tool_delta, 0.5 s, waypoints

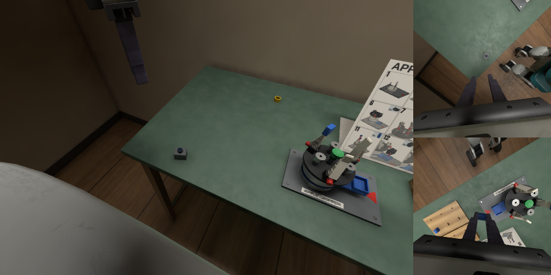R 458 332 164, 0 100 0, -44 0 90, 22. L -148 204 364, 0 100 0, 44 0 -90, 36. Base. Camera 511, 0 76 66, 100 0 0

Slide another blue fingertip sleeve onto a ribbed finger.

R579601450500500438478 L500500500500500500500 B500500500
